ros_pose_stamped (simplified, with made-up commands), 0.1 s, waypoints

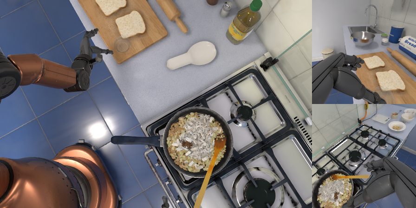R 499 -216 406, 56 50 -66, 29 -87 -41, 81, tips 13 -10 103, 18 89 104, 3 90 105, -11 90 102. L 558 383 176, 77 7 -64, 9 -100 0, 81, tips 13 10 103, 18 -89 104, 3 -89 105, -11 -91 102. Camera 522 -67 1212, 8 15 -99, 87 -50 0
right_pose: {position: {x: 0.4989, y: -0.2165, z: 0.4065}, orientation: {x: -0.909, y: -0.071, z: -0.326, w: 0.249}}
right_gripper: {position: 0.0806}
right_thumb: {thumb_x: 0.0125, thumb_y: -0.0103, thumb_z: 0.1033}
right_index: {index_x: 0.0178, index_y: 0.0890, index_z: 0.1043}
right_middle: {middle_x: 0.0033, middle_y: 0.0896, middle_z: 0.1053}
right_ring: {ring_x: -0.0106, ring_y: 0.0899, ring_z: 0.1022}
left_pose: {position: {x: 0.5583, y: 0.3828, z: 0.1762}, orientation: {x: -0.904, y: -0.041, z: -0.425, w: 0.020}}
left_gripper: {position: 0.0806}
left_thumb: {thumb_x: 0.0126, thumb_y: 0.0104, thumb_z: 0.1033}
left_index: {index_x: 0.0182, index_y: -0.0890, index_z: 0.1041}
left_middle: {middle_x: 0.0030, middle_y: -0.0892, middle_z: 0.1054}
left_ring: {ring_x: -0.0106, ring_y: -0.0905, ring_z: 0.1024}

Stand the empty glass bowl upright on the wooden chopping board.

finished: true
